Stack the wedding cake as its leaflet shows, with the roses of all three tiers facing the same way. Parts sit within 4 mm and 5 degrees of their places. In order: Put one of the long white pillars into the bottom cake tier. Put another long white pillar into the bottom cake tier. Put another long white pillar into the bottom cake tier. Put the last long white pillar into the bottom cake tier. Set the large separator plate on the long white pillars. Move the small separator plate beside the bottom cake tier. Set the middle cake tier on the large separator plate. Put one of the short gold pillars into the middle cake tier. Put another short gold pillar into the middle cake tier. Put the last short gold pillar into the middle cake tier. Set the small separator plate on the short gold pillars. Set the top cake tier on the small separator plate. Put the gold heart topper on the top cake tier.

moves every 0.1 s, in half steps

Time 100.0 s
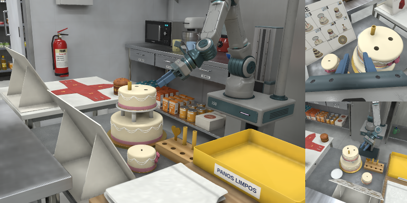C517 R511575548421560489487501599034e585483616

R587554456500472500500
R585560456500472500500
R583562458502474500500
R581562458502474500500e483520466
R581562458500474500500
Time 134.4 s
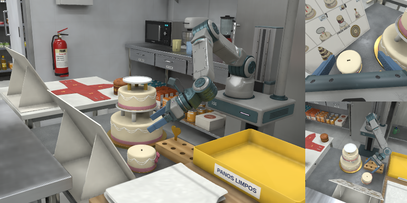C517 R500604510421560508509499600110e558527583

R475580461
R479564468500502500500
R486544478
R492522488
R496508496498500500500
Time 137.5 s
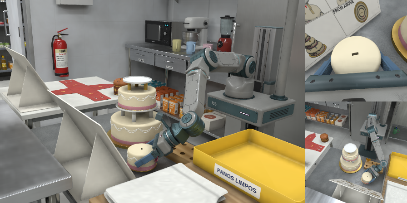C517 R491630504422561509512500599103e556552573

R500428500500494502500
R500408498500490500500
R502396498500488500500e493428534
R500388498500486500500
R500388498500486500500
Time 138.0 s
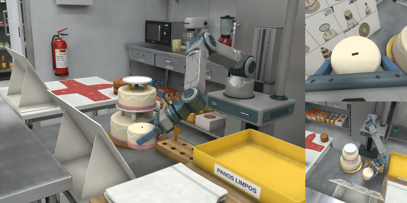C517 R491607503421561502502500600103e555535580

R500388498500486500500
R502390498500486500500
R500388498500486500500
R500388500500486500500
R498390512500486502500
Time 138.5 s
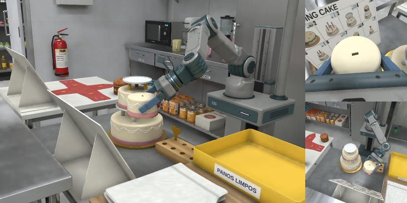C517 R491578503421561492489500599103e557518590

R499398528500484502500
R495418556498482500500
R492442582498482500500
R488468600500484500500
R488488604502486500500e512444602
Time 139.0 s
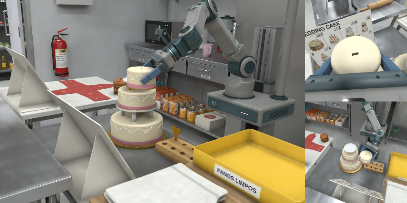C517 R489560519423560479474500597103e560500611

R490498606500486500500
R488500608500486500500
R490498608500486498500
R490498606500488498500
R488498606500488500500
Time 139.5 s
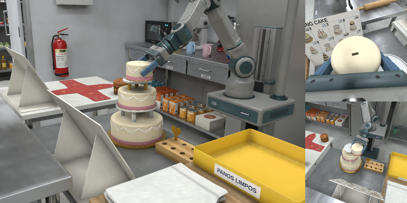C517 R487560546427561469462500592103e568487635

R488498606502488502500
R492502592502488500500e539478549
R494506572500490500500
R495514544
R498520518500498500500
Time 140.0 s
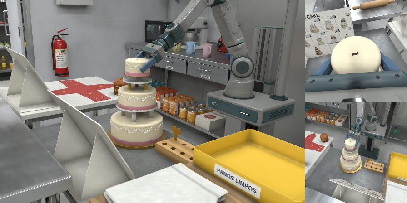C517 R484561567430560463453500588103e577482646

R500516502
hold
hold
hold
R500504500
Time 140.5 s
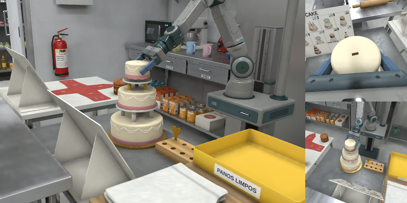C517 R484564568430561463453500588103e575483646

R500512500
R502514500
R502512500
hold
R500502500500500500514
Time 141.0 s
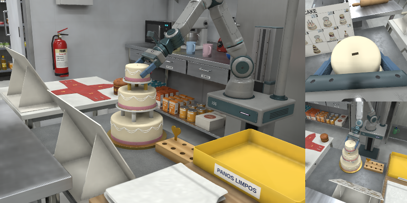C517 R484567567430561463453500588103e573484647

hold
hold
hold
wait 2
R500490500
R502476502
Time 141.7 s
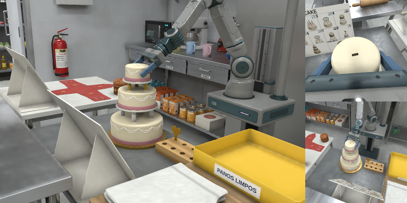C517 R484565568430561463453500588110e574484647

R504458502
R506444502
R504440502
R504442502
R502454502
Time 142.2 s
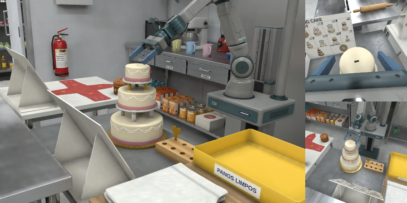C517 R486552568430561463453500588110e583479645

R502468502
R502482500
hold
hold
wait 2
B499500500
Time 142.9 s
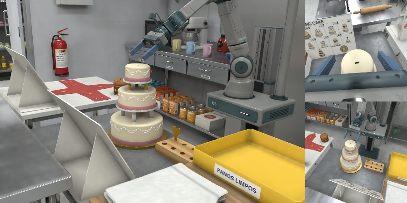C517 R486548568430561463453500588110e585479647

B490500500
B475500500
B461500499
B456500499
B462500499
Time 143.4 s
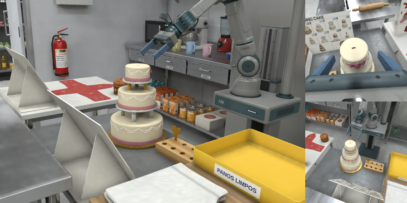C517 R499548578430561463453500588110e596479655

B476500500
hold
hold
hold
hold
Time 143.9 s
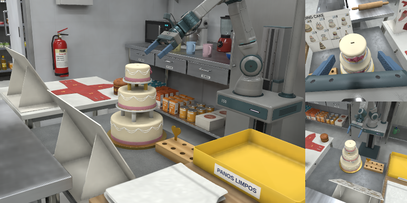C517 R502548580430561463453500588110e601479658

hold
hold
R508502492500500500465
R520504484500498500500
R537514467500496500500
